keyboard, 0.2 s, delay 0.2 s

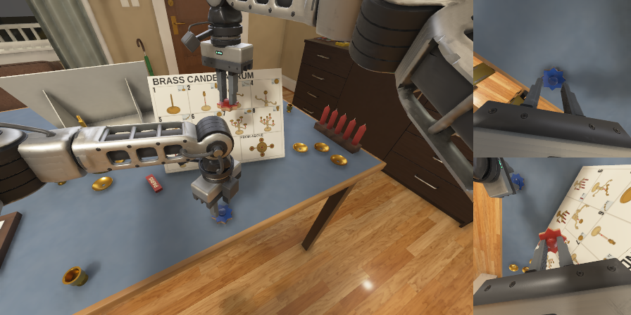R -22 199 448, 0 100 0, -81 0 59, 20. L -40 396 256, 0 100 -1, 59 1 81, 37. Base. Camera 447, 0 67 74, 100 0 0

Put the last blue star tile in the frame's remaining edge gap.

R> x20 L> d1 f8 w1
